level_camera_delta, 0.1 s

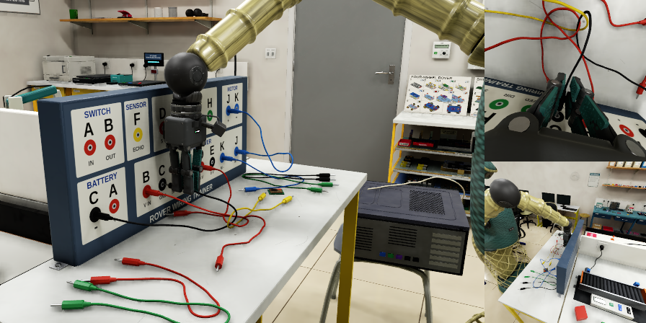R -118 292 923, -2 100 1, -46 0 -89, 11. Camera 1233, 0 25 97, 100 -1 0

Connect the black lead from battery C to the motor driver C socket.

R493500503500500500489
